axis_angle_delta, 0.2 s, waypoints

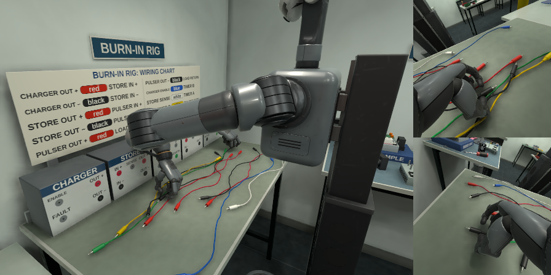R 459 -395 20, 9 -33 -94, -98 13 -14, 12, tips 17 26 108, 26 66 109, 6 44 75, -13 40 67. L 460 186 7, 13 31 -94, 99 -2 13, 13, tips 18 -26 108, 26 -66 109, 6 -44 75, -13 -40 67. Base. Camera -53 717 495, 49 -80 -33, -85 -52 0

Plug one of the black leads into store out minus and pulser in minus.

right position: -0.1 -0.2 -1.3; rotation: -0.12 0.11 0.99 2.9; gripper: 1.2; thumb: 0.0 0.0 0.0; index: 0.0 0.0 0.0; middle: 0.0 0.0 0.0; ring: 0.0 0.0 0.0
left position: 0.0 0.0 -0.8; thumb: 0.0 -0.1 -0.1; index: 0.0 0.0 -0.1; middle: 0.0 0.0 0.0; ring: 0.0 0.0 0.0
base: 0.0 0.0 0.0
